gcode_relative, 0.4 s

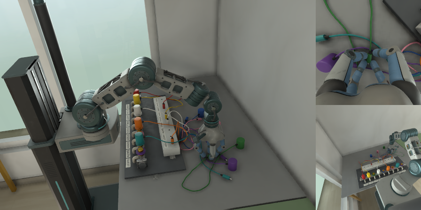R 565 -246 9, 0 0 -100, 17 99 0, 18, tips 0 -17 158, 30 0 157, 0 20 158, -18 0 158. Base. Camera 291 -1046 782, 7 85 -52, 98 -14 -10

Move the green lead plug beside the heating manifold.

G91 G1 X0.0 Y0.0 Z0.0 A0.0 B0.0 C0.0 S0.0
M100 (thumb) 0.0 6.8 -3.9
M100 (index) -12.7 0.0 -4.6
M100 (middle) 0.0 -9.3 -5.1
M100 (ring) 9.0 0.0 -5.7
